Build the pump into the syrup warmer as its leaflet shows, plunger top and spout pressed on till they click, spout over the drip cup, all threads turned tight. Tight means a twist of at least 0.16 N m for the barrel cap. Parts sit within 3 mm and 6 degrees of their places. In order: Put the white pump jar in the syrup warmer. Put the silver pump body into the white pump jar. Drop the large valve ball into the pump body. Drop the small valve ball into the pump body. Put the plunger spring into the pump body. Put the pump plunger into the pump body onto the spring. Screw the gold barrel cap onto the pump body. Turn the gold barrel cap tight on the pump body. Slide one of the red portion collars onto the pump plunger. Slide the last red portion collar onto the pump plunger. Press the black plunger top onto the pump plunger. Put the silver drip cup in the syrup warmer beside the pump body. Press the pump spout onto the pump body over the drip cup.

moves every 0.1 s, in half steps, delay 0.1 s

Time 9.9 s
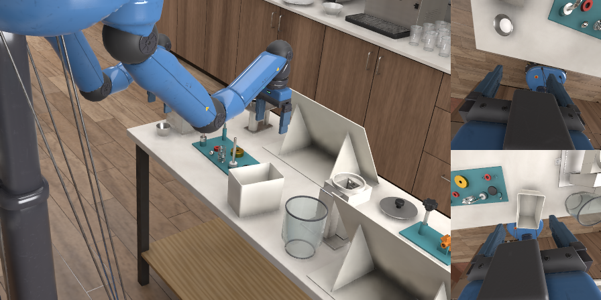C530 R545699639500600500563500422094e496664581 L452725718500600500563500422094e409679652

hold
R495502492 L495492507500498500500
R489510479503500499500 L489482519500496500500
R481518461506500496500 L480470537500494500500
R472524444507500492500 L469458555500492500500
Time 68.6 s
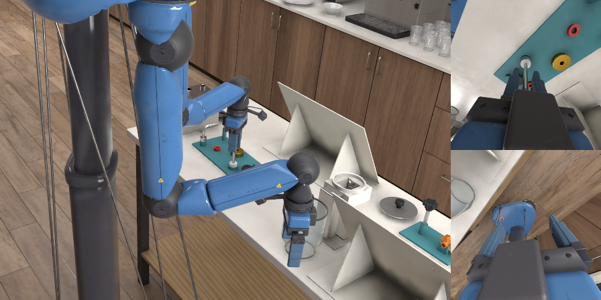C530 R551723520500600500502500400094e474686518 L521747685500600500536500593028e470686624

hold
hold
hold
hold
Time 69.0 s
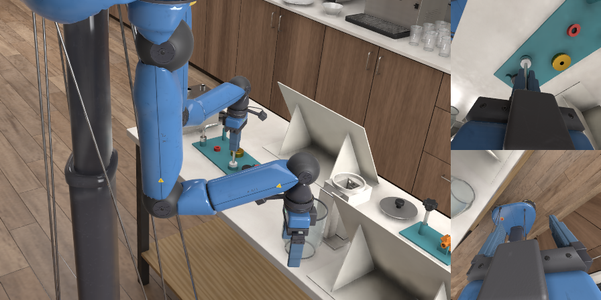C530 R551723520500600500502500400094e474686518 L521747685500600500536500593009e470686624

hold
L500482500
L498464506
L485454524500498500500
L472450545500494500500
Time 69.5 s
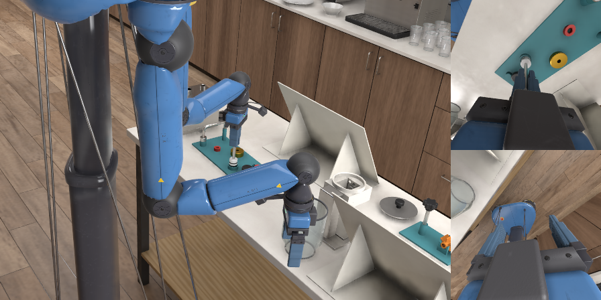C530 R551723520500600500502500400094e474686518 L520741686500600500536500593009e470686624

L463452565500488500500
L456458577499484502500
L453460580499484502500
L455460581500484500500
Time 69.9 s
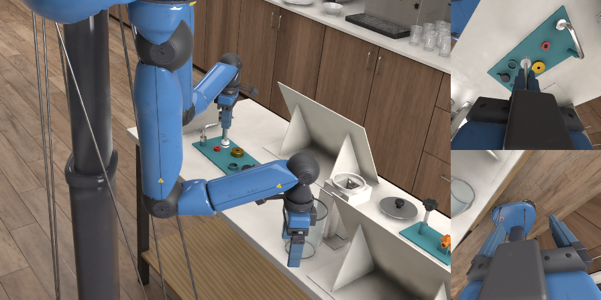C530 R551723520500600500502500400094e474686518 L512731701500600500527500596009e474686631

L455460581500484500500
L453458580501484503500
L453458579501484503500
L453460579500486500500
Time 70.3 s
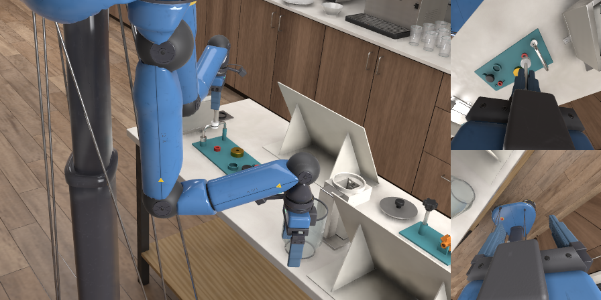C530 R551723520500600500502500400094e474686518 L501722720500600500514500599009e478684644

L453460580500486500500
L453458580502484501500
L455458581502484501500
L455460581500486500500
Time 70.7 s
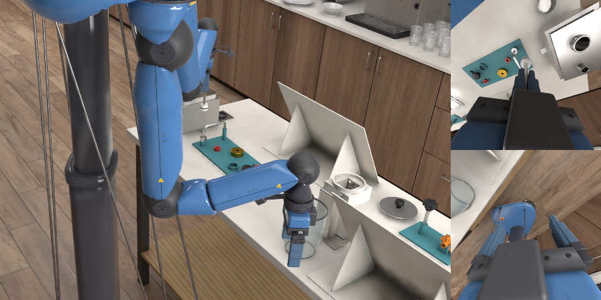C530 R551723520500600500502500400094e474686518 L491713738500600500503500600009e478679661

L453460579500486500500
L453458579502484501500
L456464577502484501500
L459474570502484501500
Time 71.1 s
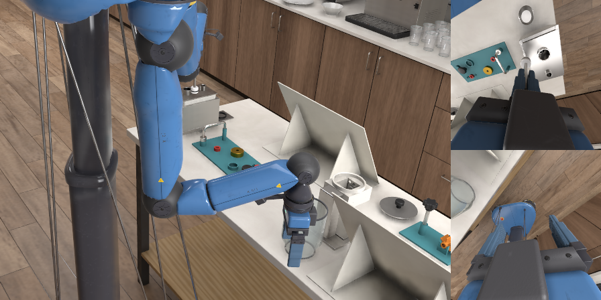C530 R551723520500600500502500400094e474686518 L481705756500600499491501600009e476670678

L470494551502490501500
L482510530
L494510511
hold
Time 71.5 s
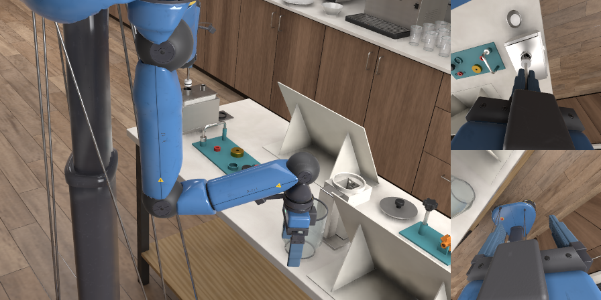C530 R551723520500600500502500400094e474686518 L475704766500600500485500599009e473662687

L501500498
hold
hold
L500510500
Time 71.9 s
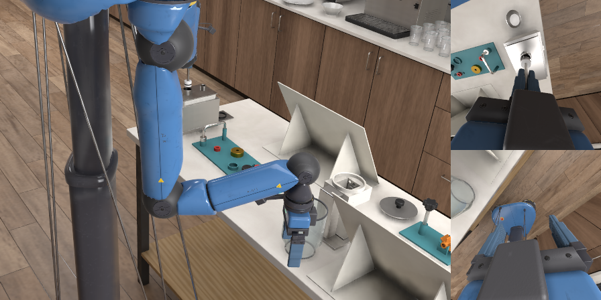C530 R551723520500600500502500400094e474686518 L475705766500600500485500599009e473662687

L501520498
L499522497
L499522497
L500532500
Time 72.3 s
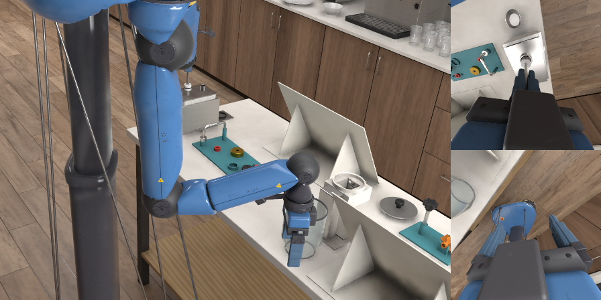C530 R551723520500600500502500400094e474686518 L475709765500600500485500599009e473663687

L500544500
L500548500
L500546500
L500534500
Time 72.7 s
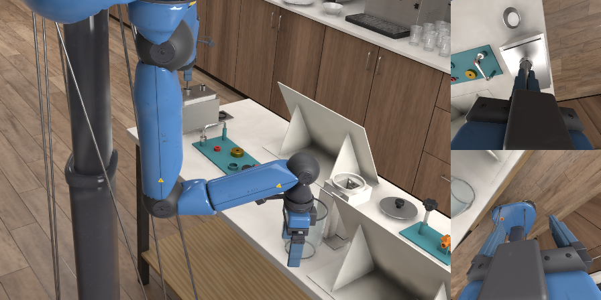C530 R551723520500600500502500400094e474686518 L475719765500600500485500599009e473664686

L500522500500500500513
L500510500
hold
hold
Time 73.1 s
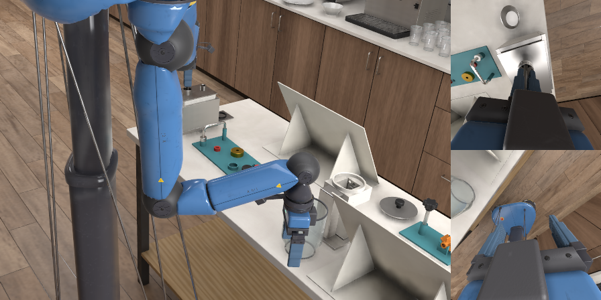C530 R551723520500600500502500400094e474686518 L475723765500600500485500599022e473664686

hold
hold
L500482500
L500462500500500500540
L500444500500500500540
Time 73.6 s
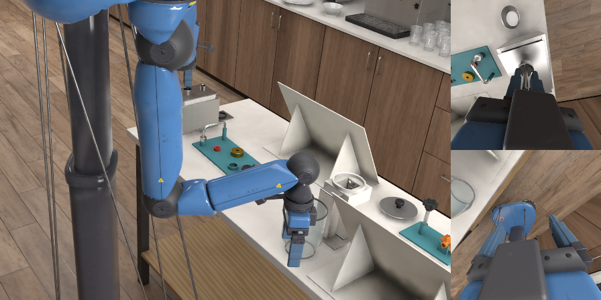C530 R551723520500600500502500400094e474686518 L475722765500600500485500599022e473664686

L502436494500498500540
L519452479500496500534
L536476460500492500500
L553502443500484500500
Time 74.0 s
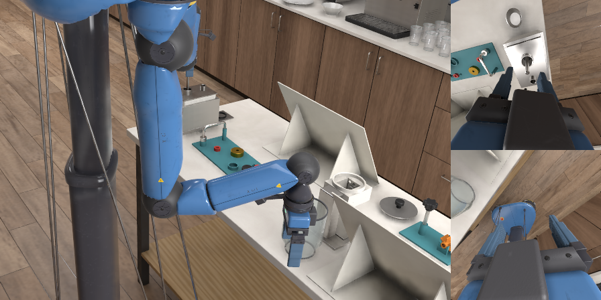C530 R551723520500600500502500400094e474686518 L476710764500600500483500599061e474665685

L563520430498480499500
L566532427498480499500
L565540428500480500500
L563546430500482500500
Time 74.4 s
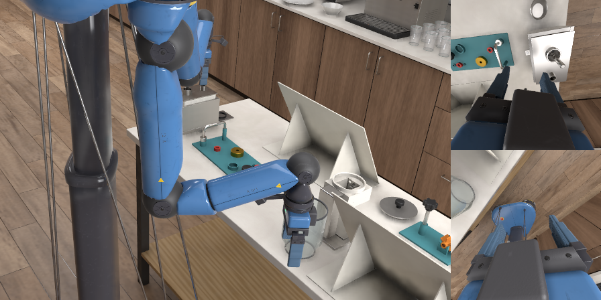C530 R551723520500600500502500400094e474686518 L490713749500600500470500595066e478673672

L560552433498482499500
L556558438498482499500
L555562439500484500500
L555564439500484500500
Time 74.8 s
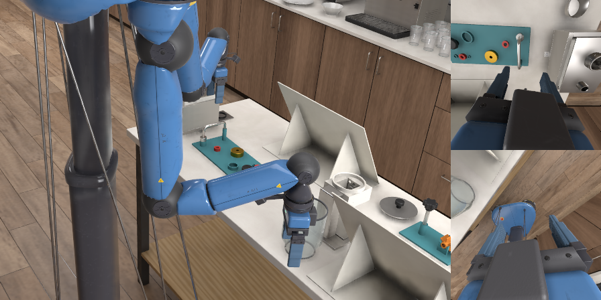C530 R551723520500600500502500400094e474686518 L503724734500600500457500590066e481680659

L552566441500484500500
L552570442501486498500
L548572446499486497500
L545570449498486499500
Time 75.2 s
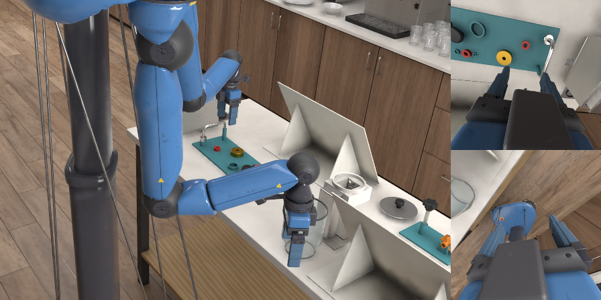C530 R551723520500600500502500400094e474686518 L515740721499600500446500584066e482683648

L541566453500488500500
L532550465501490498500
L522532476501494498500
L511516489
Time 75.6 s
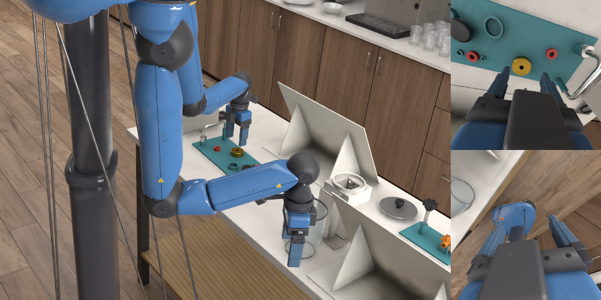C530 R551723520500600500502500400094e474686518 L525755710500600500438500578066e483684643

L501504496
hold
hold
L499512502
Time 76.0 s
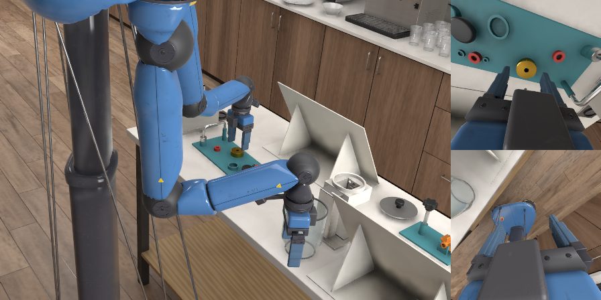C530 R551723520500600500502500400094e474686518 L525756709500600500438500578066e482684643

L499524502
L499530502
L499530502500498500500
L500526500
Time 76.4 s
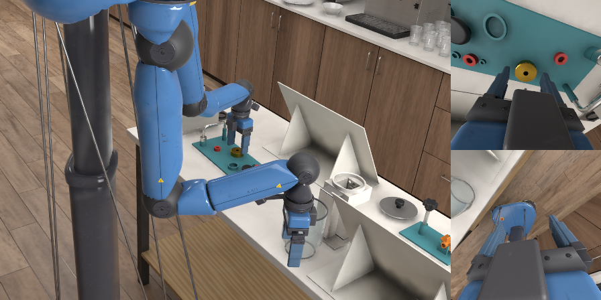C530 R551723520500600500502500400094e474686518 L525760709500600500438500578066e483684644

L500520500
L500512500
hold
hold
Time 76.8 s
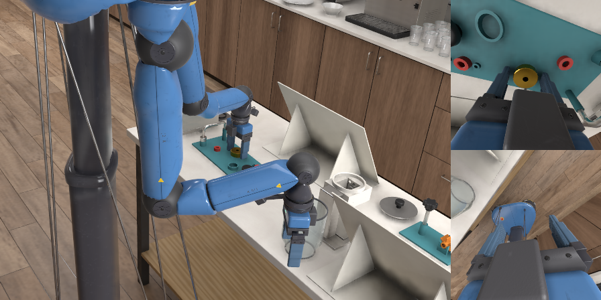C530 R551723520500600500502500400094e474686518 L525765710500600500437500578066e484683645

L500498500500500500460
L500498500500500500460
L500500500500500500460
L498500499500500500460
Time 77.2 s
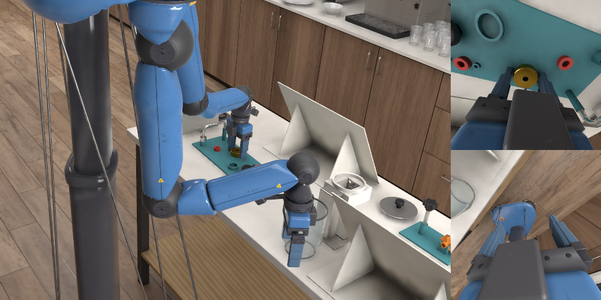C530 R551723520500600500502500400094e474686518 L525765710500600500437500578049e484683645

L498500499500500500490
L500500500500500500490
L500500500500500500490
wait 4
L497484501
L493464506
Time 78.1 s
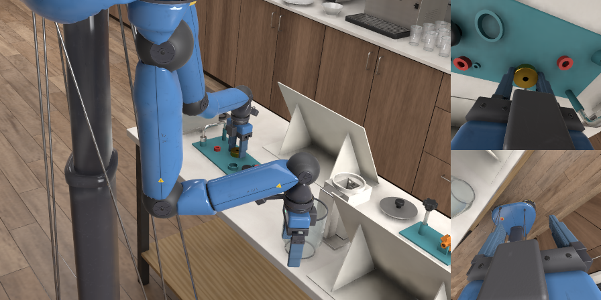C530 R551723520500600500502500400094e474686518 L525765710500600500437500578047e484683645

L482444519500496500500
L472430530500490500500
L462424539500486500500
L455422545499484502500
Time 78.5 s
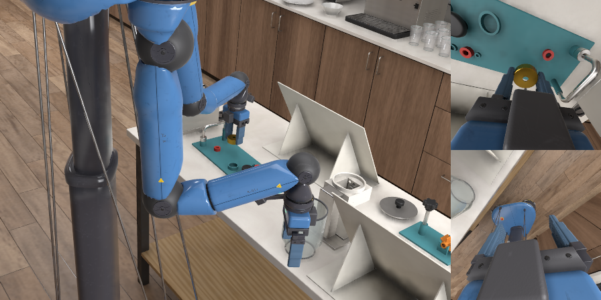C530 R551723520500600500502500400094e474686518 L520751714500600500433500574047e482684645

L452424548499482502500
L451426550500482500500
L449430551500482500500
L445432554499482502500
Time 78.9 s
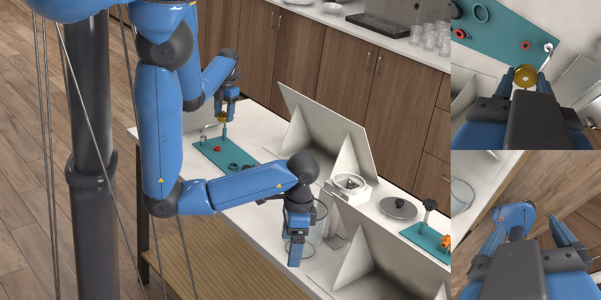C530 R551723520500600500502500400094e474686518 L510735725501600500424500564047e481683650

L445436556499482502500
L444438558500480500500
L441444559500480500500
L439448560499480502500
